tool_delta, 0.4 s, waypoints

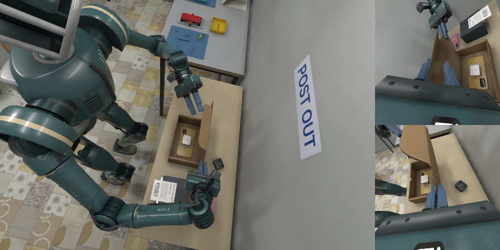R 152 701 181, 17 57 80, 98 0 -20, 4. L 120 629 375, 40 33 -86, -50 86 10, 33. Base. Camera 862, 12 89 44, 99 -13 0

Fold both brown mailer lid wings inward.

R500500500500500500503 L473488449479503473483 B500500500
